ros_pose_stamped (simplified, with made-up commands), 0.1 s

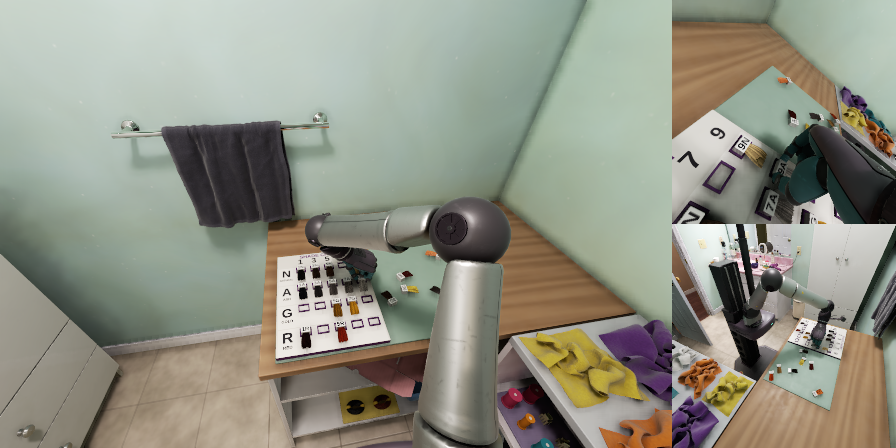R 547 34 39, 2 -1 -100, 8 -100 1, 6, tips 16 34 123, 15 65 125, 7 45 63, -10 43 56, -22 42 51. Base. Camera 25 148 639, 79 -6 -60, -7 -100 0
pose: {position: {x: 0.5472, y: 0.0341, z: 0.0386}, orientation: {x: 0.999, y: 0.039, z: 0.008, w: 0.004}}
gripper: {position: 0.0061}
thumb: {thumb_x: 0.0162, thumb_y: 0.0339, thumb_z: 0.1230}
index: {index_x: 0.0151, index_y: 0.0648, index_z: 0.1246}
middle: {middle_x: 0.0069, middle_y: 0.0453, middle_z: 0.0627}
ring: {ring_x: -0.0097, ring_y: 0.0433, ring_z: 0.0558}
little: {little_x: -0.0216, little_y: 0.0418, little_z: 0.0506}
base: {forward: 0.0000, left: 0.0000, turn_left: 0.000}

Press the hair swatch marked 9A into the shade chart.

pose: {position: {x: 0.5459, y: 0.0320, z: 0.0374}, orientation: {x: 0.999, y: 0.038, z: 0.001, w: 0.001}}
gripper: {position: 0.0000}
thumb: {thumb_x: 0.0152, thumb_y: 0.0339, thumb_z: 0.1230}
index: {index_x: 0.0151, index_y: 0.0638, index_z: 0.1246}
middle: {middle_x: 0.0069, middle_y: 0.0454, middle_z: 0.0626}
ring: {ring_x: -0.0099, ring_y: 0.0435, ring_z: 0.0557}
little: {little_x: -0.0214, little_y: 0.0414, little_z: 0.0509}
